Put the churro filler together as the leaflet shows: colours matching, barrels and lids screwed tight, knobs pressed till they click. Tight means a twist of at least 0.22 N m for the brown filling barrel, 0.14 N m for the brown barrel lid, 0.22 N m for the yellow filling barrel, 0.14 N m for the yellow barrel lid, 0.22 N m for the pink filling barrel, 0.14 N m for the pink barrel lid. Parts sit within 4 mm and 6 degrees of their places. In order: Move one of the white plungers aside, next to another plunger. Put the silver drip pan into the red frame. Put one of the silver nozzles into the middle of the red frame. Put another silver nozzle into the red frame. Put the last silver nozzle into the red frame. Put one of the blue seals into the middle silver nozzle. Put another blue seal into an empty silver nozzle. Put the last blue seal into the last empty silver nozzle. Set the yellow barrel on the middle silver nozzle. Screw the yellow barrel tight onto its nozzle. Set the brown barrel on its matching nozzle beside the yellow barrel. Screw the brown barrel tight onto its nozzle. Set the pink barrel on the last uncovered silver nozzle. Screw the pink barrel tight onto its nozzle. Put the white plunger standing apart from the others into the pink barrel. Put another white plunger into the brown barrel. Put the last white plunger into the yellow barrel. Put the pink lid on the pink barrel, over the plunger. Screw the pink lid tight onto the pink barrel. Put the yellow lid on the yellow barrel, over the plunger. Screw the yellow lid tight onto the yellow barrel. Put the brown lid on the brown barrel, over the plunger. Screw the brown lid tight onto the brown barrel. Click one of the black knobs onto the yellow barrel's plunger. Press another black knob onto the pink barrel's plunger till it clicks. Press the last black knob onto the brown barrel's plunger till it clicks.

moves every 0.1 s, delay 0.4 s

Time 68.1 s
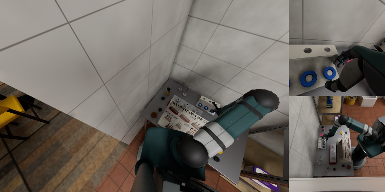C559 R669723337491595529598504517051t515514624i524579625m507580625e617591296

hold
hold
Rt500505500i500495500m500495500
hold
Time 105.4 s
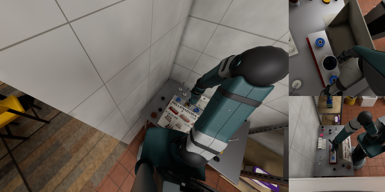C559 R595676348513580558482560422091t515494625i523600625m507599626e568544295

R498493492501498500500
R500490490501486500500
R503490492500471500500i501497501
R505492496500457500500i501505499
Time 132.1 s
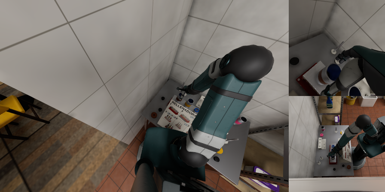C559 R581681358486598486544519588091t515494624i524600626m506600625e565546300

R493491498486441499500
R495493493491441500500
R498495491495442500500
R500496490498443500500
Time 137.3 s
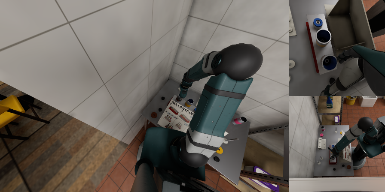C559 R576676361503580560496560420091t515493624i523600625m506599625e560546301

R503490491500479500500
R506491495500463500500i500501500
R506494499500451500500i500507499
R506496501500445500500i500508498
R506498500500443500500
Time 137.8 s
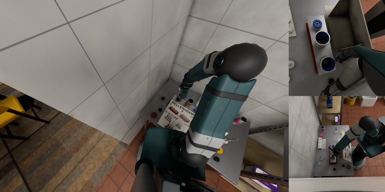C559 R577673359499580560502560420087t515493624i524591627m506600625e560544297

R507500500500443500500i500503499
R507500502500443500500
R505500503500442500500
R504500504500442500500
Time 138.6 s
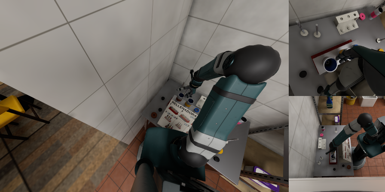C559 R579671356440580507579560490091t515493624i524600625m506600625e566545298

R497500502500443500500
R497500501500443500500
R496500501500442500500
R496500499500442500500
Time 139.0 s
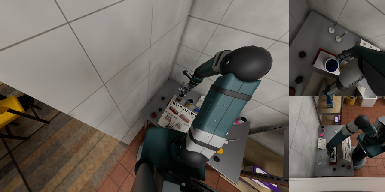C559 R580671356458580456555560557092t515493624i524600625m506600625e567549302

R497500498500443500500
R498500496500443500500
R499499496500443500500
R500499495500443500500
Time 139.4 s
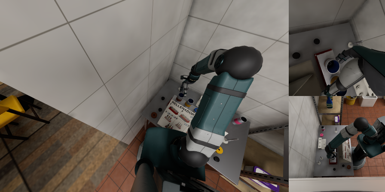C559 R580671356497580440504560580092t515493624i524600625m506600625e565550304

R501500495500443500500
R503500495500443500500
R505500495500443500500
R506500496499442500500
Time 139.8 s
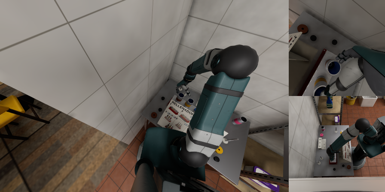C559 R581671356542580457444560557092t515493624i524600625m506600625e562549304

R506501496499442500500
R505502497500442500500
R505505498500448500500
R506507500500457500500
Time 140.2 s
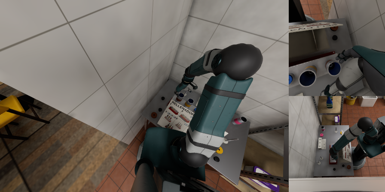C559 R583671355560580508421560490092t515493624i524600625m506600625e560546300

R507509504500471500500
R507509509500486500500
R504507509500504500500
R500503503500522500500
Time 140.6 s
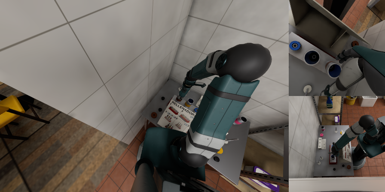C559 R584672356541580544446560441092t515493624i524600625m506600625e561544298

R497501498500538500500
R495501497501550500500m499497501
R493500498501556500500m499496501
R493500500501558500500
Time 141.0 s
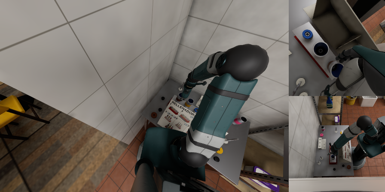C559 R586676359529580552461560430093t515493624i524600625m507602625e563547301

R493500501500559500500m498495501
R494500503500559500500m498494501
R496501504501559500500
R497501504501559499500m498493501
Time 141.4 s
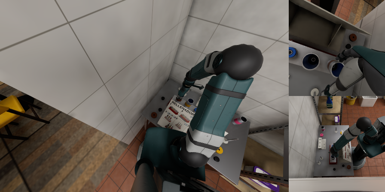C559 R585676356555580525427560467093t515493624i524600625m508603625e562548303

R499500504501559500500m497492501
R500500503500559500500
R501500502500559500500m498491501
R502501501500559500500
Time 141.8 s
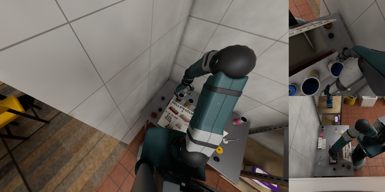C559 R582676355553580471430560538093t515494624i524600625m507603625e563550306

R502501500500559500500m499490501
R502500499500559500500m499489501
R501500498500559500500
R500500496500559500500m499489501
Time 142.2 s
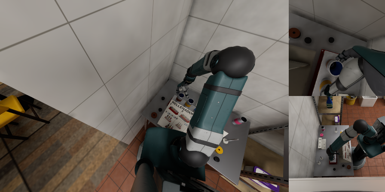C559 R580676355521580443472560575093t515494624i524600625m506603625e564552306

R499500496499559500500i500498501m500489501
R498501496499558501500m500488501
R498501496499558501500i500496501
R497501496499559501500m500488501
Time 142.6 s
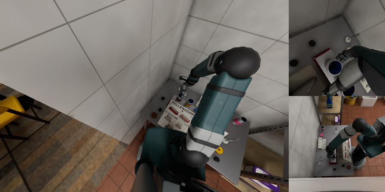C559 R579676356473580447537560571093t515494624i524601625m506602625e567551305

R496500497499559501500i499495501
R494500498499558501500m500489500
R494501499499558500500i499494501
R493501500499559500500
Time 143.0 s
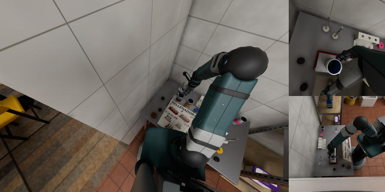C559 R578676357441580490579560514093t515494624i524602625m506601625e567548301

R493501502499559500500i498494502
R493500504500559500500i497493502
R495500506500554500500m501495500
R497500506500545500500i498492502
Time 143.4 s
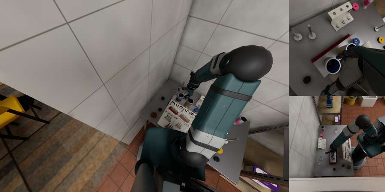C559 R578676359452580537564560452091t515494624i525601625m506598625e564546300

R498500503500531500500m501499501
R498498496501515500500m500500501
R499496492501497500500i499493501m500503500
R502494492501480500500m500506499
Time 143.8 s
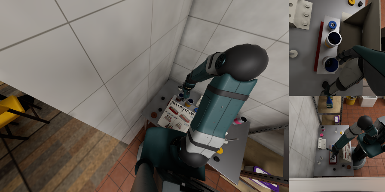C559 R578676360492580559511560421089t515494624i524601625m506594625e561546301

R505495495500465500500m500506499
R507496497500453500500i501504499
R508498499500447500500i501506499m500502500
R508498500500445500500
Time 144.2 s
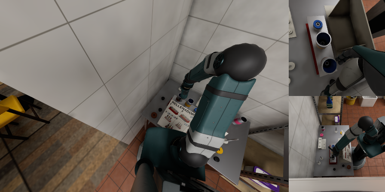C559 R578675358499580560501560420086t515493624i523594627m506594626e561545299

R506499501500456500500
R503499501500477500500
hold
hold
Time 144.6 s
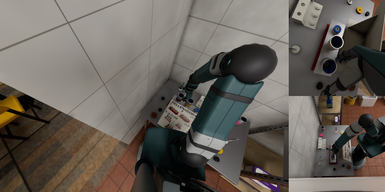C559 R579674357467580550544560434090t515493624i523597626m507599625e564544297

hold
R503500502500478500500
R504500504500456500500
R505501506500446500500
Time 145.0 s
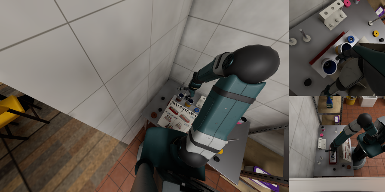C559 R580674357450580533567560456091t515493624i523599626m507600625e566545297

R503501507500445500500
R501501507500445500500
R499502507500445500500
R498504506500445500500
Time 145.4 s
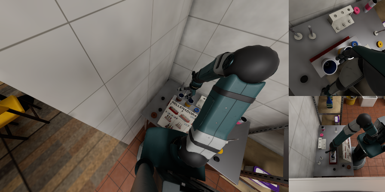C559 R581674357441580511578560485091t515493624i523599626m507600625e568547300

R496508505501447500500
R496518503500457500500
R497527502500469500500
R499533501500484500500
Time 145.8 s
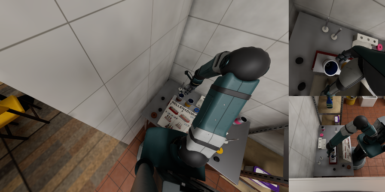C559 R581674358447580471570560538091t515493624i523599626m507600625e569550303

R500531500
R500519499
R500507500
hold
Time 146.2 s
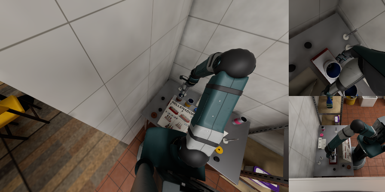C559 R581681358474580445534561572091t515493624i523599626m507600625e569556309

hold
Rt500505500i500496500m500495500
hold
Rt500504500m500495500
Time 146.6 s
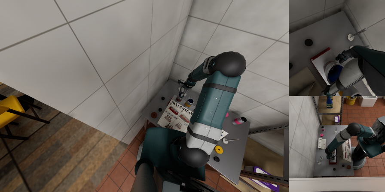C559 R581690358477580444531561573091t515493624i523599626m507600625e570561314

Rt500504500i500497500m500495500
Rt500504500i500497500m500495500
Rt500504500i500497500m500495500
Rt500504500i500497500m500495500
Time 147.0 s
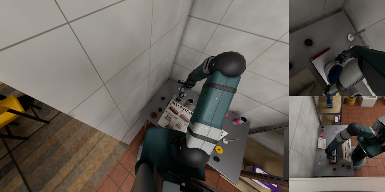C559 R581690358477580444531560573082t515498625i523595626m506595625e570561314

Rt500504500i500497500m500501500
Ri500497500m500501500
Rt500503500i500497500
Rt500504500i500501500
hold
Rt500503500
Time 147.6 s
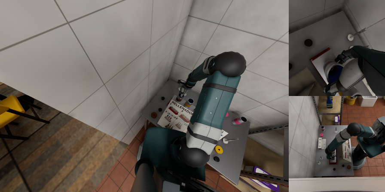C559 R581690358477580444531560573071t515505625i523590626m506591625e570561314

Rt500503500i500498500m500497500
Rt501511499i500493500m500493499
Rt501519498i500489500m500489499
R500500500500501500500t501519498
R501499500500507500500t501521498i499488500m500487499
R502500500500515500500
R502500499499523500500
R503500498499528501500t504521498
R503500498499531501500
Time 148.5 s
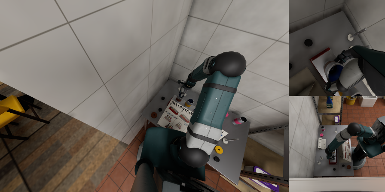C559 R581690359476580445532560573064t515511624i524589626m506590625e570560313

R503500497499532501500
R503500497498532501500t508521498
R502500497498532501500
R501501497498532501500t512521498m498488499
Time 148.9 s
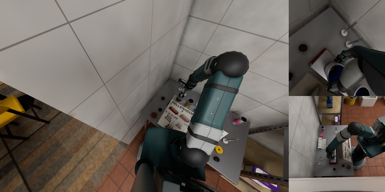C559 R581690359462581454551559562063t512511624i525587626m508590625e571559312

R501501497498531501500t514521498i497490500
R500501498497527501500t518521498i496490500
R499501501497521501500
R499501503498512501500t520520498i496489500m499491499
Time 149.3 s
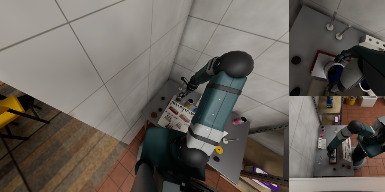C559 R581689358446581476573559535062t508511624i526587626m508589625e572558310

hold
R499502502497502501500
hold
hold
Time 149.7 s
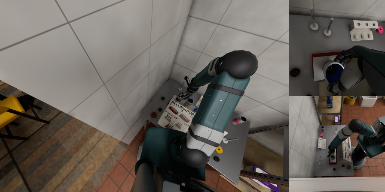C559 R581689358441580497580559507060t508512624i526587626m506587625e572556309

R499499503t513516499i497491500m500493499
R499494503t505505500i499497500m500498500
R499483503t500499500i500501500m500501500
R501470502t499496500i500502500m500502500
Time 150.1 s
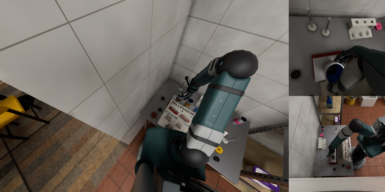C559 R581689358440580499580559504061t509512624i525587626m505587625e571556309

R504459500t498493500i500504500m500504500
R511458500500501500500t502486500i499511500m501510500
R529474500502502499500t504488500i499507500m501507500
R546494500504502498500t505492500i499502500
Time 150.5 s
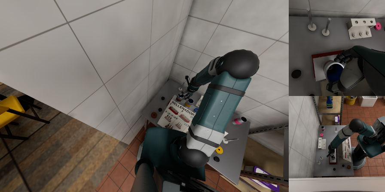C559 R581686358440580499580560503062t511513624i525589626m505589625e571554307

R556506499504502497500
R557508499504502497500t502499500
R556507499504501496500
R556506499505500496500
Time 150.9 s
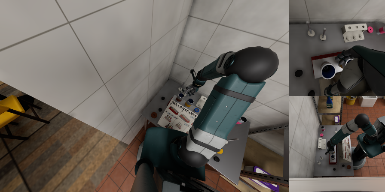C559 R590672358441581502581559502084t512499624i525598626m506597625e573548299

R557507499504500495500
R557508498504500495500i499500499
R557508495504499495500
R556507491504498494500
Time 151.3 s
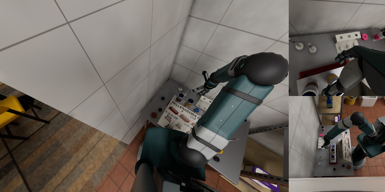C559 R610674358444583507583556503085t514497624i524597626m506597625e581552299

R554508484504498493500
R551509477503497492500
R546510470503496491500
R542510464503496490500
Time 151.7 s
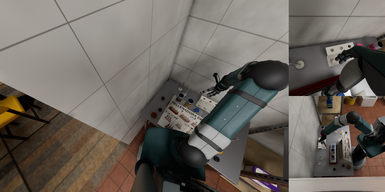C559 R633677357449586511586550507085t515497624i524596625m506597625e591558298

R539510460502496490500
R538510458501496490500
R539511461500496490500
R540512465499496490500
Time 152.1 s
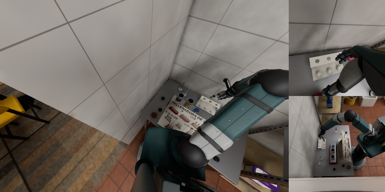C559 R657682347460591513591539513085t515497624i524597625m506597625e602563292

R541513469499496491500
R542513473498496491500
R542514477498496491500
R543514481498496491500
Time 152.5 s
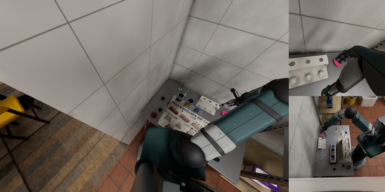C559 R673686331472595511595525519085t515497624i524597625m506597625e609566286

R543514483498496492500
R542514484497496492500
R541513485497496492500
R540513486497496492500
